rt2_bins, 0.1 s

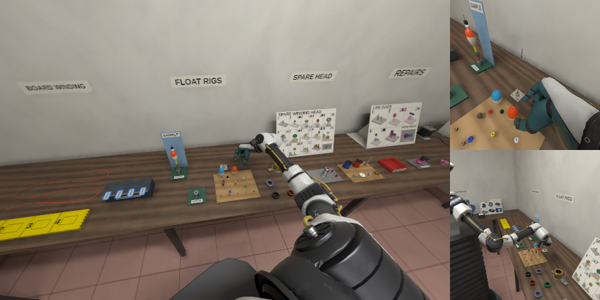R 514 -446 110, 2 47 -88, 100 -4 0, 26, tips 15 15 125, 15 69 126, 6 43 74, -10 40 66, -21 39 60. Base. Head -34 40. Camera 71 -53 707, 62 -42 -66, -56 -83 1

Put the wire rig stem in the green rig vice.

0 138 127 126 128 127 127 214 128 131 128 128 128 128 128 128 128 128 128 128 128 128 128 128 128 128 128 128
